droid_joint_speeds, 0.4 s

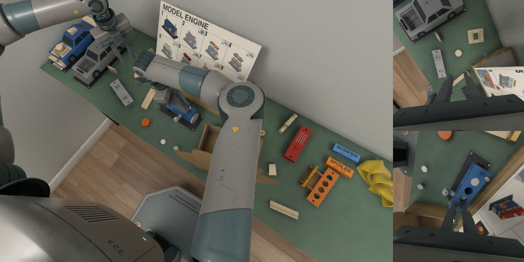R joints 85 -11 -103 76 -98 96 -17, 552 119 951, 9 -34 -94, 96 26 0, 21. L joints 88 60 -90 100 -91 88 -75, 597 409 1042, 0 0 -100, 91 -42 0, 34. Torso joints 807. Base. Camera 270 -159 1698, 27 23 -94, 50 -86 -7

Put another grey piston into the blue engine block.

[0.00, 0.00, -0.01, 0.00, 0.00, 0.00, 0.00, 0.74, 0.00, 0.00, 0.00, 0.00, 0.00, 0.00, 0.00, 0.74, 0.000, 0.000, 0.000, 0.000]
